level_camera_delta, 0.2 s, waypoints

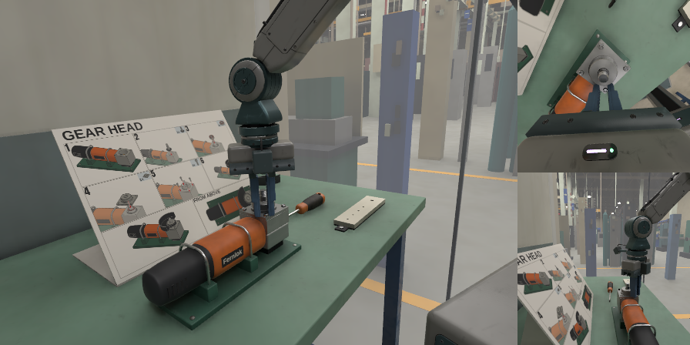R -3 209 535, 1 100 -1, 100 -1 8, 14. Base. Camera 313, -1 25 97, 100 6 0

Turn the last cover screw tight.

R488498489501500500498 B500500497
